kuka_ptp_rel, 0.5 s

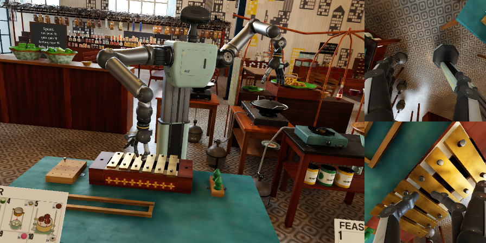R joints 88 66 -115 101 -68 -5 -76, 438 -419 952, -6 -3 -100, -94 -35 6, 24, tips 0 -22 145, 23 101 131, 0 19 146, -23 102 129. L joints 21 134 -11 127 -74 40 -150, 314 463 1305, 0 0 -100, 0 -100 0, 126, tips 0 76 145, 23 -74 147, 0 -74 147, -23 -74 147. Torso joints 892. Base. Camera 1542 -759 1517, -85 43 -31, 42 90 9

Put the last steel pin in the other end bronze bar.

R: PTP_REL {A1 -1.35, A2 15.34, A3 -0.94, A4 0.91, A5 1.87, A6 -1.40, A7 -14.71}
R: GRIP(23.9)
L: PTP_REL {A1 -0.13, A2 -0.02, A3 0.06, A4 -0.07, A5 0.03, A6 -0.02, A7 0.01}
